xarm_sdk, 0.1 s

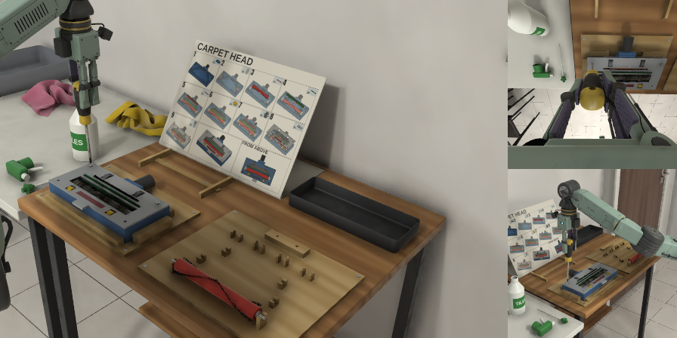R 683 374 220, 0 0 -100, 2 -100 0, 31. Base. Camera 20 -667 706, 68 55 -48, 65 -76 4
arm.set_servo_cartesian([683.2, 373.5, 219.9, -180.0, 0.1, 0.9])
arm.set_gripper_position(219)
base.move(0.0, 0.0, 0.0)

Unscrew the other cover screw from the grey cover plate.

arm.set_servo_cartesian([683.5, 373.0, 221.0, -180.0, 0.0, -27.9])
arm.set_gripper_position(153)
